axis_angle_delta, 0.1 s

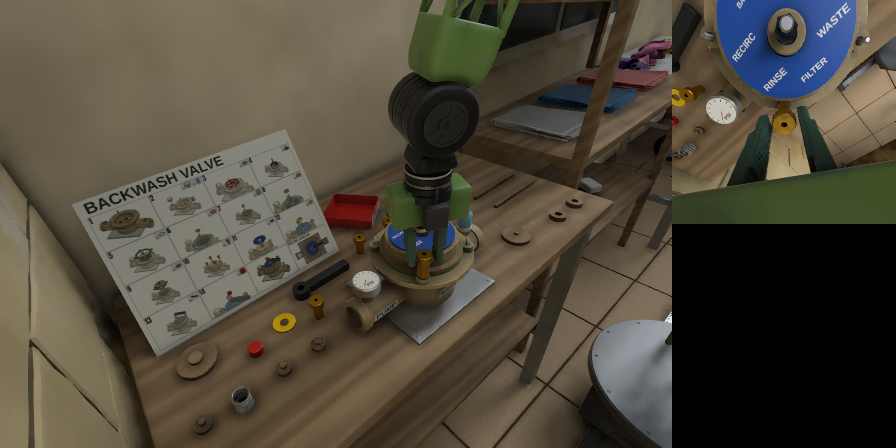R 814 131 137, 0 0 -100, -99 -15 0, 34. Base. Camera 911 567 529, 7 -82 -57, -99 -1 -11

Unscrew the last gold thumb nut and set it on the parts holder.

position: 0.0 0.0 0.0; rotation: 0.00 0.00 -1.00 20.2
base: 0.0 0.0 0.0
